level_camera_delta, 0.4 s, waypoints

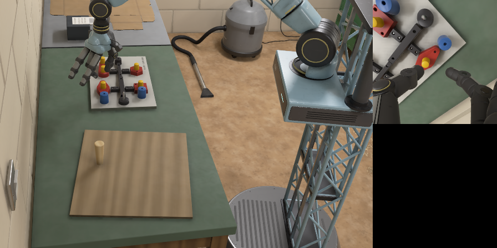R -248 1037 1660, -2 100 1, -63 0 -77, 40, tips 0 -33 176, 30 122 160, 0 31 178, -30 124 157. Base. Camera 2031, 5 61 79, 100 -9 0

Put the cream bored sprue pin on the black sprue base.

R518490351500499499499t500500500i500503497m500500500r500500500 B500500500
